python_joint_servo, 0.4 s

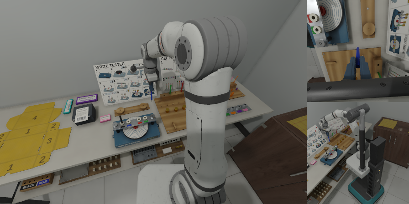R joints -19 19 100 -1 61 94, 542 161 1080, 0 -1 -100, 97 26 0, 8. Torso joints 514. Base. Camera 3 150 1544, 68 0 -74, 0 -100 0
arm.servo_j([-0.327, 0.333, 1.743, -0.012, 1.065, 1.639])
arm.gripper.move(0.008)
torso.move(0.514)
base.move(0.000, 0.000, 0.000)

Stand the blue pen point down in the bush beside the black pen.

arm.servo_j([-0.535, 0.201, 1.887, -0.006, 1.060, 1.844])
arm.gripper.move(0.006)
